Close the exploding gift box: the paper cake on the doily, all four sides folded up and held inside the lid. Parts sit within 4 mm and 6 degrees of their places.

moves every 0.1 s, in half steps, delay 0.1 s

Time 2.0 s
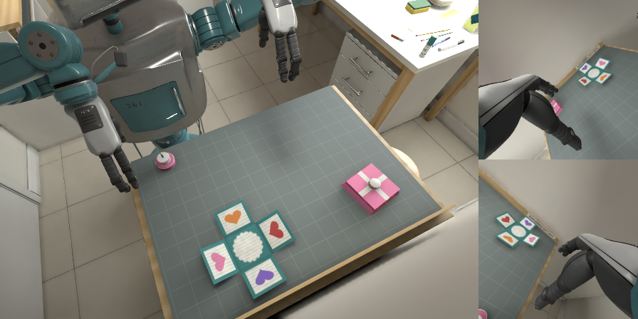C560 R438612315500600500537500407096t515488623i521606624m504606625e360577317 L514594365500600500462500593096t515512623i521394624m504394625e543588433

hold
R500502500 L500502500
Re500498500 Le500498503
Re499492501 Le501492508
R500502500e497488503 Le501488511
R500502500e496486502 L500502500e501486514
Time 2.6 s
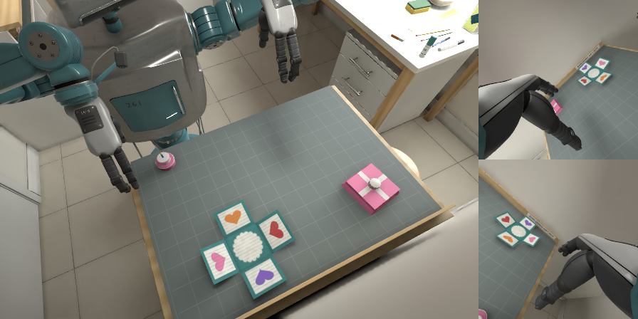C560 R439613315500600500537500407096t515488623i521606624m504606625e359576317 L514594365500600500462500593096t515512623i521394624m504394625e543587434

Re496484502 Le501484514
Re496480504 Le501480517
Re496478504 Le500478518
Re496476504 Le500476518
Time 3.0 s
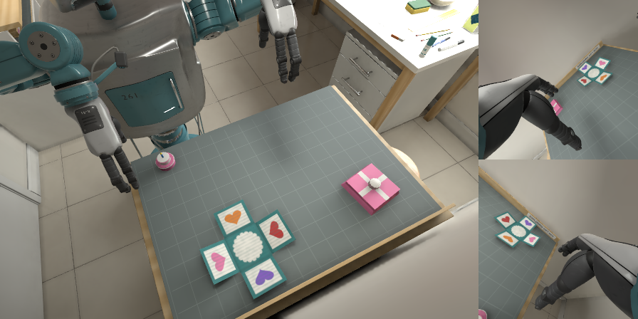C560 R439613315500600500538500407096t515488623i521606624m504606625e359572318 L514594365500600500462500593096t515512623i521394624m504394625e543584437

Re496476504 Le500476518
Re496476504 Le500474518
Re497478503 Le500474518
R500500500e499478504 L500500500e498476517
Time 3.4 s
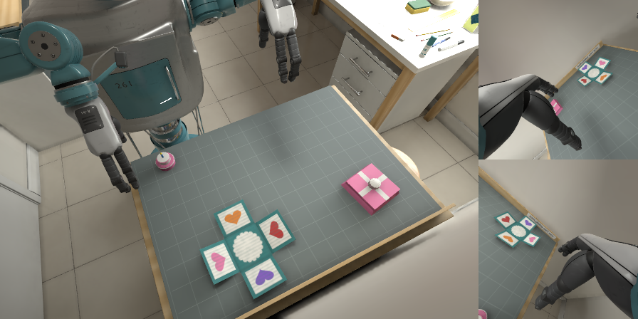C560 R438613315500600500538500407096t515488623i521606624m504606625e358567319 L514594365500600500462500593096t515512623i521394624m504394625e543578441

Re499480504 Le498478514
R500500500e500482503 L500498500e498480511
Re500484503 Le499482510
hold
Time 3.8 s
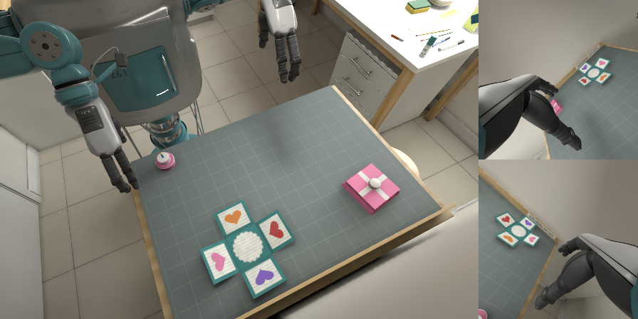C560 R439613315500600500538500407096t515488623i521606624m504606625e358562320 L514594365500600500462500593096t515512623i521394624m504394625e543573444

R500498500e499492501 Le499490504
hold
hold
hold
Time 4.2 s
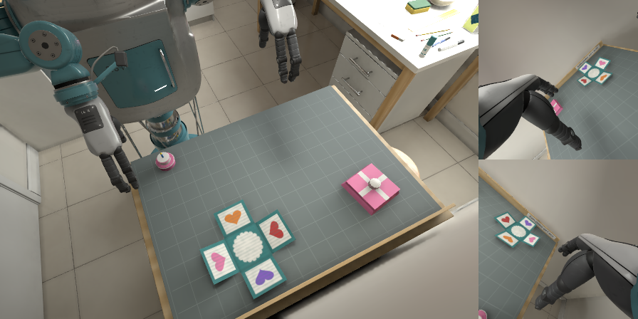C560 R439612315500600500538500407096t515488623i521606624m504606625e358561320 L514594365500600500462500593096t515512623i521394624m504394625e543571445

hold
hold
hold
B500505495
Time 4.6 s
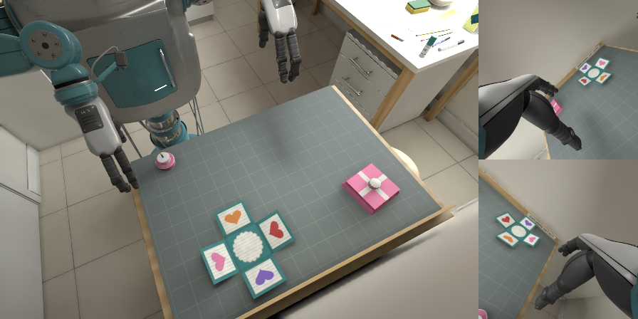C560 R438612315500600500538500407096t515488623i521606624m504606625e358561320 L514594365500600500462500593096t515512623i521394624m504394625e543571445

L500498500 B499516484
R503500500 B499531469
B499544457
B499552449
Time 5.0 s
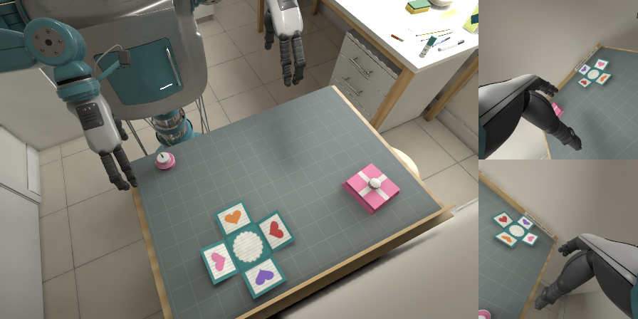C560 R439612317500600500531500405096t515488623i521606624m504606625e358561325 L518593361500600500469500595096t515512623i521394624m504394625e550571441

B499555446
B499552449
B499543457
B500530469
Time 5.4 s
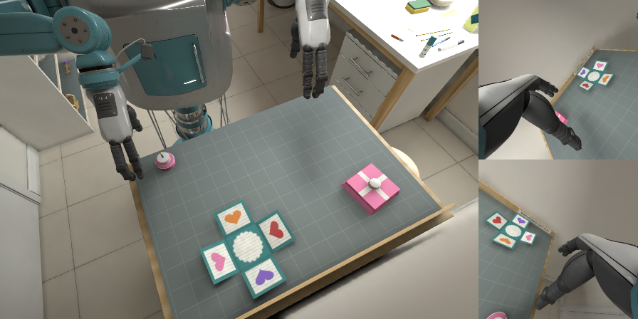C560 R443612322500600500516500401096t515488623i521606624m504606625e365561343 L529594353500600500484500599096t515512623i521394624m504394625e572571427

B500515484
hold
hold
hold
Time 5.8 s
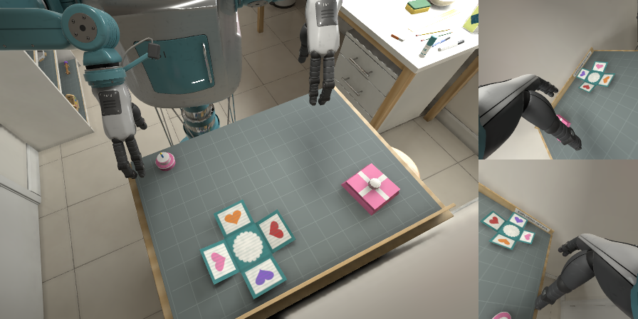C560 R444612323500600500511500401096t515488623i521606624m504606625e367561349 L530594350500600500489500599096t515512623i521394624m504394625e579571420

hold
hold
hold
hold
R501502501501500499500
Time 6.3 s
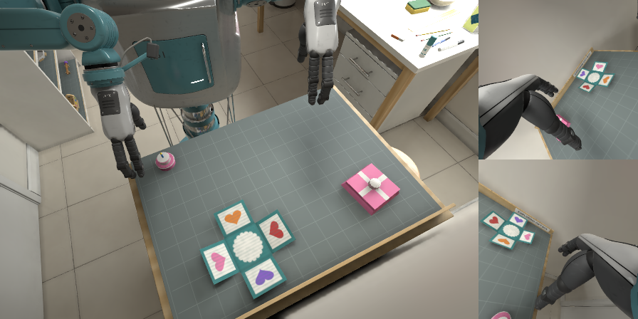C560 R444612323500600500511500401096t515488623i521606624m504606625e367561349 L530594350500600500489500599096t515512623i521394624m504394625e579571420

R506508502505502497500
R510516506514504491500
R518528510522506485500
R527536518531510474500e494530492
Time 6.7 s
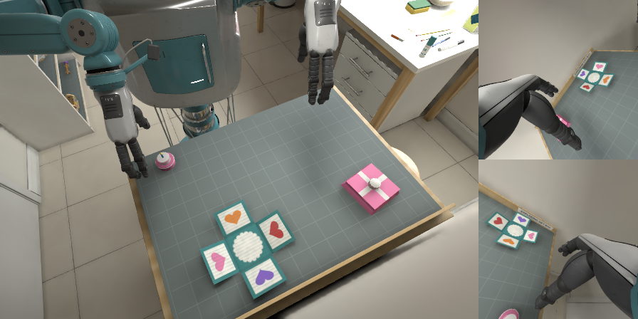C560 R446615324505600507509506401096t515488623i521606624m504606625e367562348 L530594350500600500489500599096t515512623i521394624m504394625e579571420

R542538531543516463500e494534492
R557528545553520456500e495540490
R570510554561524450500e494538492
R577488555569530443500e495538493
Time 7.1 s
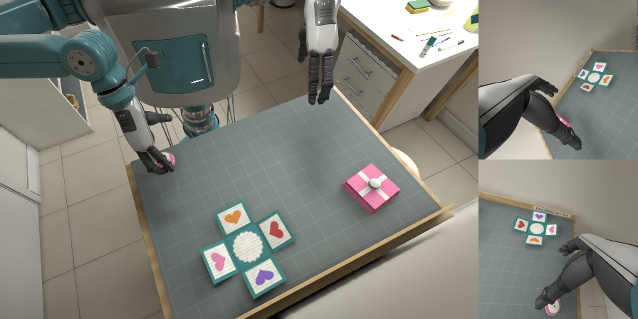C560 R457621333534586537504538407096t515488623i521606624m504606625e366570346 L530593350500600500489500599096t515512623i521394624m504394625e579571420

R581466550577538440500e491538495
R580446539587546438500e490540496
R575424518597554436500e493548496
R564410488608560435500e491552498
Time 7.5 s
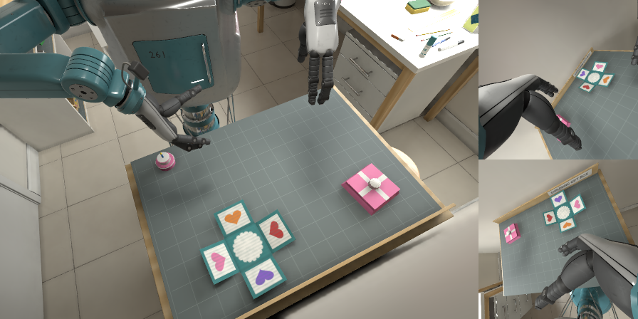C560 R476610343577531555508582443096t515488623i521606624m504606625e365578345 L530593350500600500489500599096t515512623i521394624m504394625e579571420

R549404450618564436500e489552501
R527406412625568437500e486554504
R501424378632570438500e488556505
R477456351639570439500e489556506
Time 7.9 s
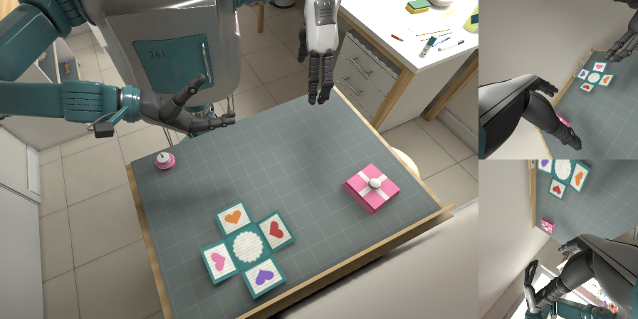C560 R485588328591458504541590515096t515488623i521606624m504606625e363589345 L530594350500600500489500599096t515512623i521394624m504394625e579571420

R461488348644566440500
R458520372645558442500
R464546404645550442500
R464568420641548440500e514540505
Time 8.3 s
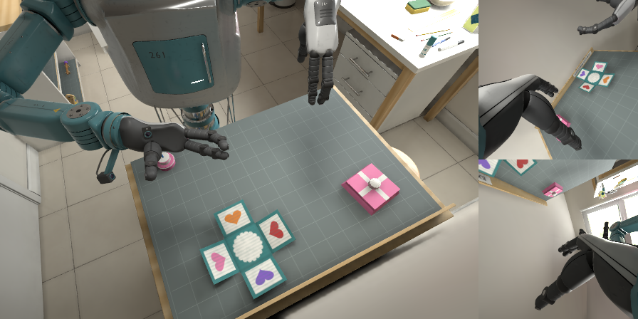C560 R476588296553469421584520550096t515488623i521606624m504606625e363600346 L530594350500600500489500599096t515512623i521394624m504394625e579571420

R448586420631554445500e512536505
R430598422619558453500e507534507
R420608437610556461500e501532508
R421610462601554467500e498528509
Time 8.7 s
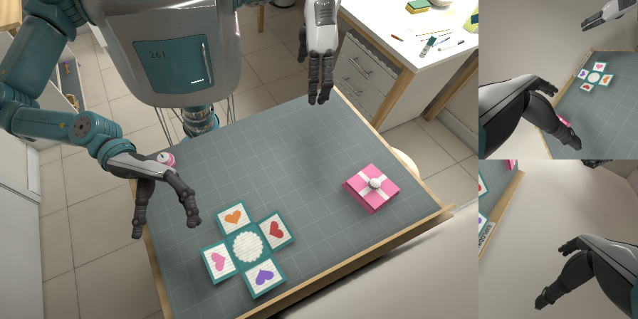C560 R463610278518541411590456498096t515488623i521606624m504606625e365608347 L530594350500600500489500599096t515512623i521394624m504394625e579571420

R431610487595550472500
R442602508588546476500
R452592524580540480500
R460578534571534483500
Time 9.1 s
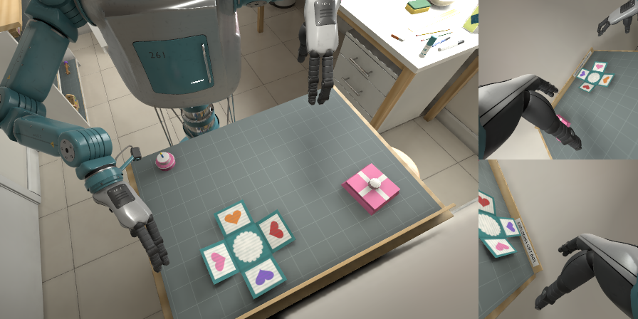C560 R448634278506588454569462438096t515488623i521606624m504606625e365613349 L530594350500600500489500599096t515512623i521394624m504394625e579571420

R467562537562528488500
R474546536553524491500
R479534532542518492500
R486524525531514495500
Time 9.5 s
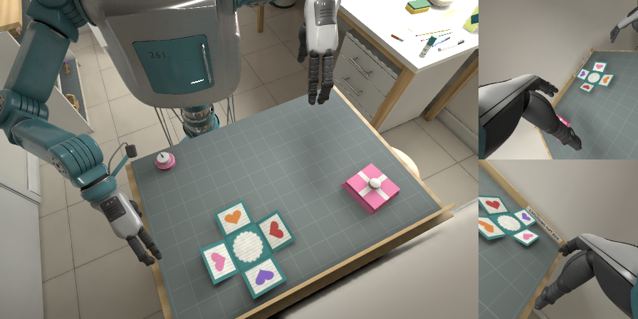C560 R441647288510599494551490415096t515488623i521606624m504606625e364616350 L530594350500600500489500599096t515512623i521394624m504394625e579571420

R490516518521510497500
hold
R499502501503500500500
hold
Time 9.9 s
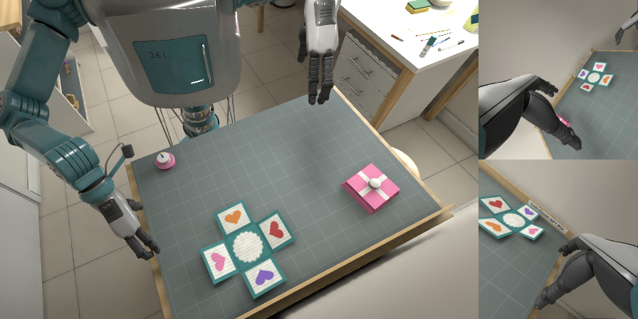C560 R440650292512599506546500411096t515488623i521606624m504606625e363617351 L530594350500600500489500599096t515512623i521394624m504394625e579571420

hold
R504498498t500501500i500499500m500499500 L480508501500510500500t500499500i500501500m500501500
R507498495t500506501i500494501m500493500 L457518500500520500500t500494501i500506501m500507500
R508500494t500511501i500489501m500488500 L439524499500528500500t500489501i500511501m500512500
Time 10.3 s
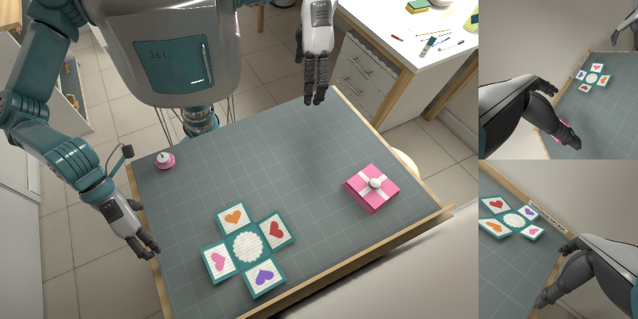C560 R440650291512599506546500411096t515489623i521604625m504606625e364617351 L527595350500600500494500600096t515511623i521396625m504395625e579571420

R511500494t500515501i500486501m500488500 L429528499500534500500t500485501i500514501m500512500
R514498493t500513500i500488500m500488500 L425530500500536500500t500487500i500512500m500512500
R512498492t500504500i500498500m500499500 L422530501500536500500t500496500i500502500m500501500
R509498492t500514500i500491500m500494500 L421530499500536503500t500486500i500509500m500506500e483484459
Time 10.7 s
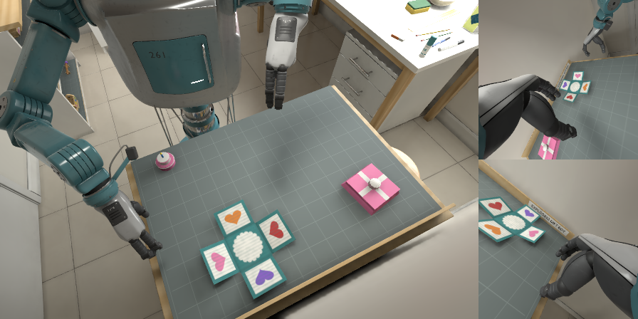C560 R443650290512599506546500411070t515505624i521588626m504590625e366616350 L512601350501600500518500598069t515495624i521412626m504410625e577569414

R511498494t500502500i500498500m500496500 L421530499500536503500t500498500i500502500m500504500e482484457
R512498492t500510500i500495500 L422530501500536500500t500490500i500505500e479484452
R512500492t500496500i500502500 L421532499500536500500t500504500i500498500e474486445
R511498491 L421532499499536501500
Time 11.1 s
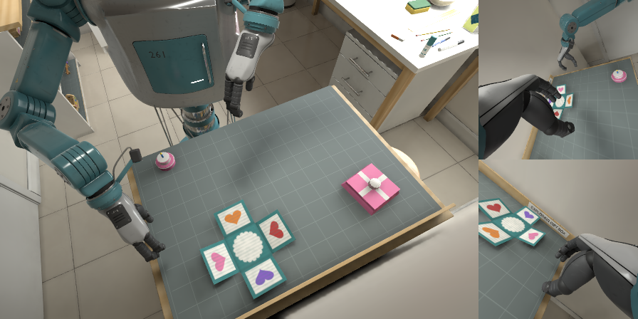C560 R445650288512599506546500411058t515513625i521584626m504587625e369616349 L495607350501600500544500590058t515487625i521416626m504413625e573566404

R511498494 L421532499499536501500
R511498494 L423534499501536501500
R511500491 L425534498501536501500
R511498491 L425536498499536501500e455504442
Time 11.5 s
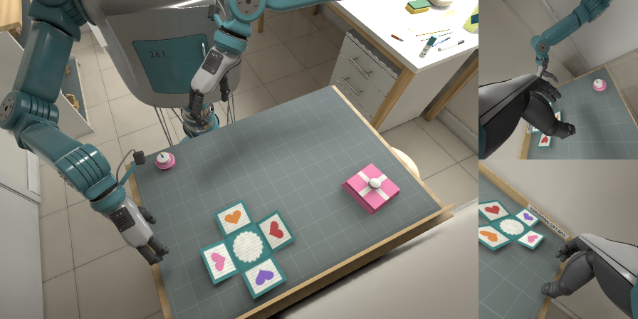C560 R447649287512599506546500411064t515508625i521586626m504587625e372615348 L478615350501600501566499575064t515492625i521414626m504413625e566565390

R512498492 L426538499499536501500
R511498494 L430538497499536501500
R511498491 L433540497500536500500
R511498491 L438542498500536500500
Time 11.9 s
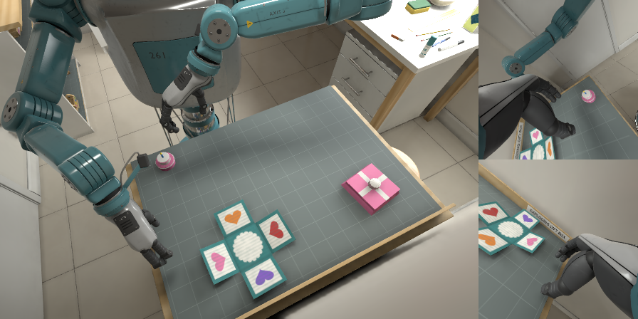C560 R450649285512599506546500411064t515508625i521586626m504587625e375615347 L462623350500600500584500554064t515492625i521414626m504414625e555567378

R511498491 L439544497501536501500
R511498494 L442546496500536503500e452528460
R512498492 L447548496499536501500
R511496491 L452550497499536501500
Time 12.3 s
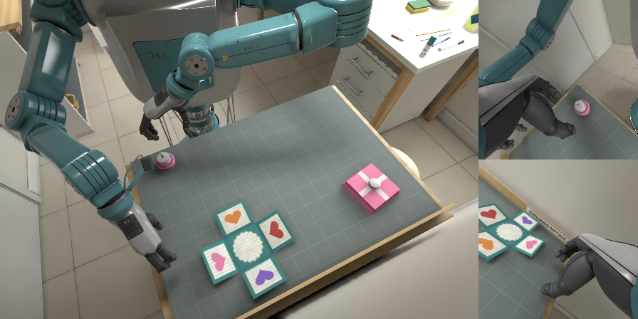C560 R452649283512599507546500411064t515508625i521586626m504587625e378614346 L449633349500600500596500529064t515492625i521414626m504414625e544573367

R511498491 L456554496500536500500
R512498492 L461554495500534500500
R511498494 L467554495500534500500
R510498495 L474550496499532501500
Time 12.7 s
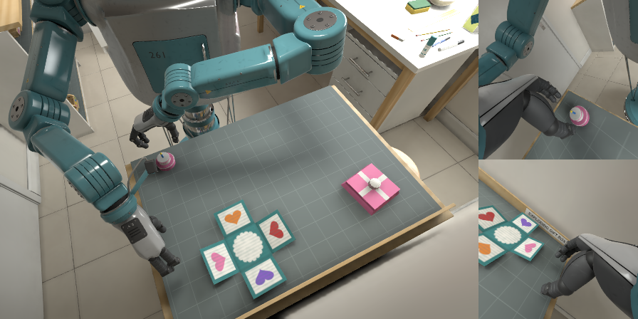C560 R455648281512599506546500411064t515508625i521586626m504587625e382612346 L440644348500600500600500503064t515492625i521414626m504414625e535582361

R508498494 L483542495499526501500
L490528496500516500500
L496516499500508500500
R500500500
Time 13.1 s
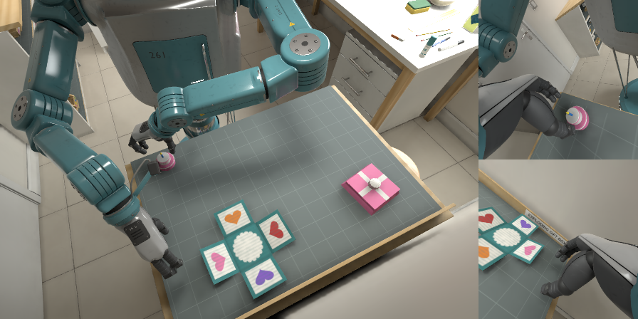C560 R456648280512599506546500411064t515508625i521586626m504587625e384612345 L437652347500600501599500487064t515492625i521414626m504414625e529591359

hold
hold
L500516500t500496500i500504500m500505500
L499534501e497512500
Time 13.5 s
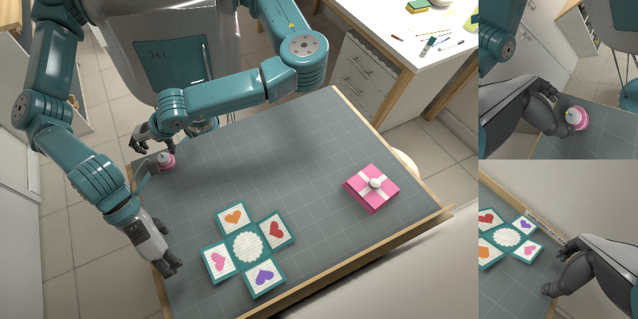C560 R456648280512599506546500411064t515508625i521586626m504587625e384612345 L437653347500600500599500486064t515492625i521414626m504414625e528592359

L499540501t500496500m500505500
L501538501t500496500i500504500m500505500
L501530501t500496500i500504500m500505500
L500520500t500496500i500505500m500505500
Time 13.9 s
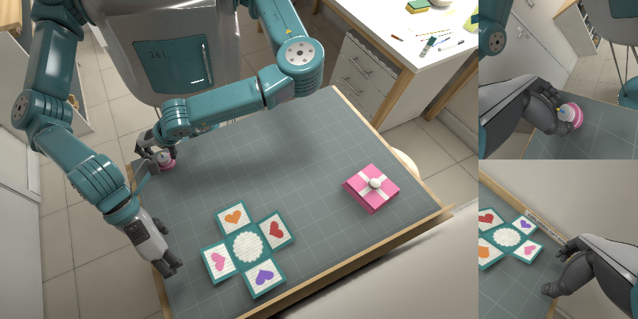C560 R456648280512599506546500411064t515508625i521586626m504587625e384612345 L437661348500600500599500486052t515487625i521419626m504421625e528595359

L500510500t500496500i500505500m500505500
L500504500t500496500i500506500m500505500
Lt500496500i500506500m500505500
Lt500496500i500506500m500505500
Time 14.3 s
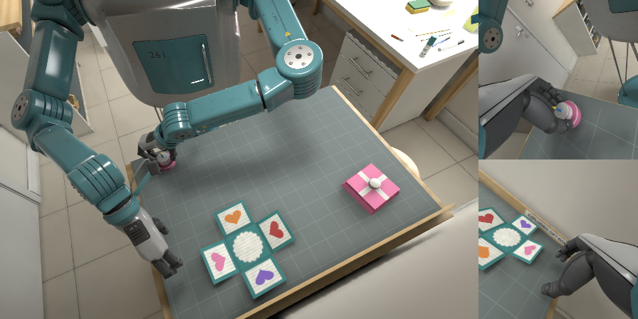C560 R456648280512599506546500411064t515508625i521586626m504587625e384612345 L437663348500600500599500486041t515483625i521426626m504427625e527597359

Lt500495500i500506500m500505500
Lt500495500i500507500m500505500
Lt500495500i500507500m500505500
Lt500498499i500502499m500501499
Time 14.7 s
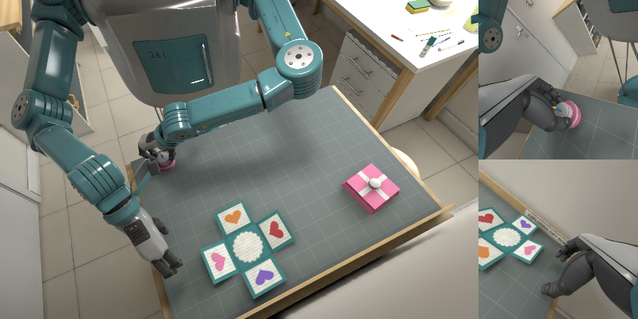C560 R456648280512599506546500411064t515508625i521586626m504587625e384612345 L437663348500600500599500486031t516479625i521433626m504433626e527597359

Lt500493498i500503498m500501499
hold
L500498500t500493499i500504499
L500488500m500502499
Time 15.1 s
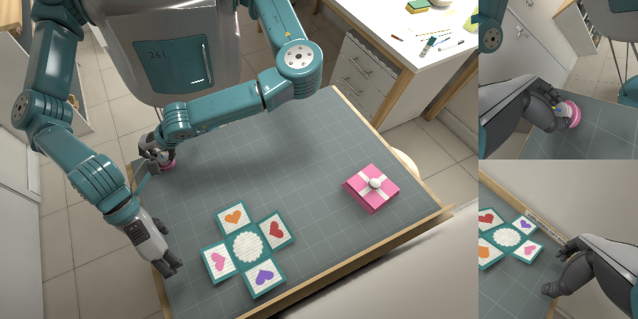C560 R456648280512599506546500411064t515508625i521586626m504587625e384612345 L437663348500600500599500486030t515478624i521433625m504433625e527597359

L503476497500498500500
L515466489500486500500
L529462480500472500500
L541462469500466500500e538458512
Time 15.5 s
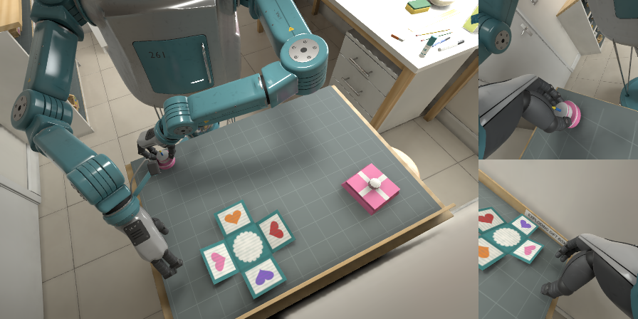C560 R456648280512599506546500411064t515508625i521586626m504587625e384612345 L439657346500600500600500494030t515478624i521433625m504433625e529594359

L549466460500464500500
L554472451500464500500
L558478444500466500500
L563482438500466500500
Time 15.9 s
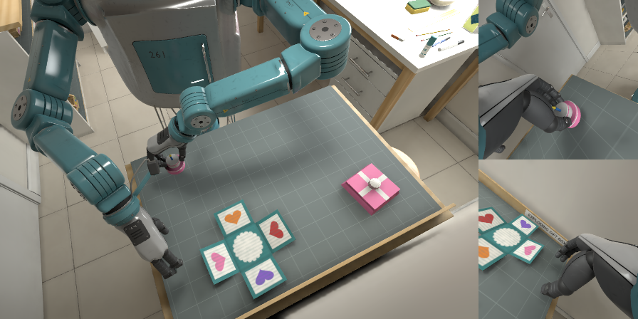C560 R456648280512599506546500411064t515508625i521586626m504587625e384611345 L449650337500600500598500520030t515478624i521433625m504433625e538587362

L567486434499466499500
L568490432499466499500e529486518
L568494429500466500500e524490516
L569498428500466500500e521498513
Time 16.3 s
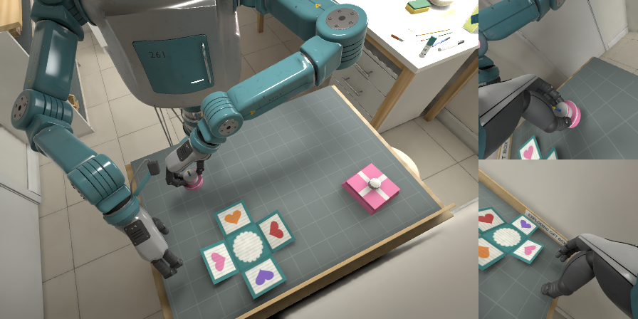C560 R456648280512599506546500411064t515508625i521586626m504587625e384612345 L464648322500600500590500544030t515478624i521433625m504433625e546585367

L569504428500466500500e515500510
L568506429500466500500
L565508429499464499500
L562514432499464499500
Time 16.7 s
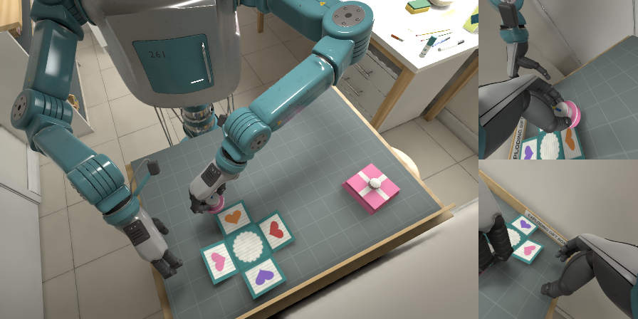C560 R456648280512599506546500411064t515508625i521586626m504587625e384611345 L478648307499600500575500566030t515478624i521433625m504433625e549584369

L560516435500466500500
L556518440500466500500t502494499m500502500
L548518446499464499500
L538522454499464499500e484500488
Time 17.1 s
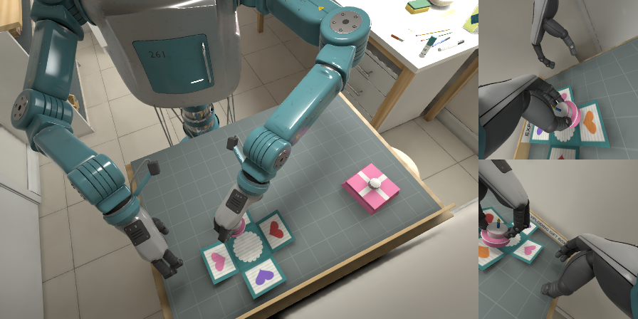C560 R456648280512599506546500411064t515508625i521586626m504587625e384611345 L491652293499600501556500583030t516478624i521433625m504433625e549587368

L532524461499466499500
L524524473499470499500
L513520482500476500500
L506516490
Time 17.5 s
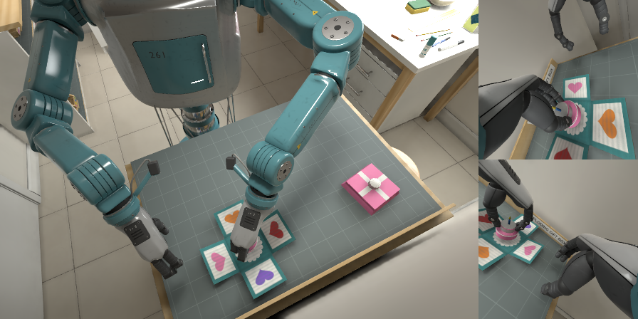C560 R456648280512599506546500411064t515508625i521586626m504587625e384612345 L497657286500600500534500594030t516478624i521433625m504433625e546588366

L504512496499496499500
L501506499
hold
Lt499494499
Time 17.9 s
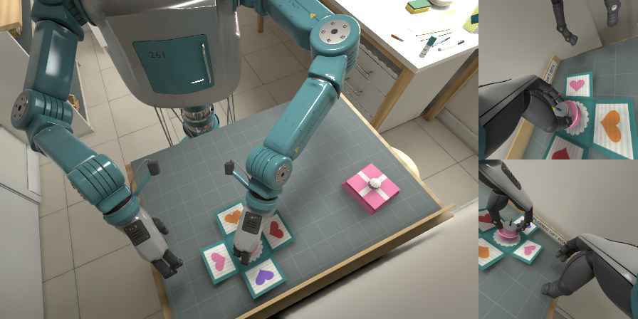C560 R456648280512599506546500411064t515508625i521586626m504587625e384612345 L498659285500600500531500595030t516478624i521433625m504433625e544589366

hold
L500502500
L500508500501500496500
L499516499504500493500
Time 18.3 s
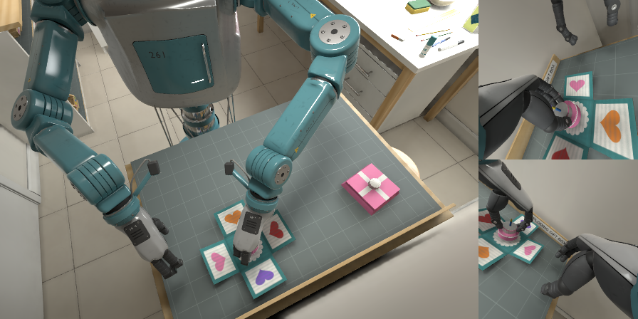C560 R456648280512599506546500411064t515508625i521586626m504587625e384612345 L498659285501600500531500595030t515478624i521433625m504433625e544589366

L499518499502500494500
L500514500
hold
L500502500
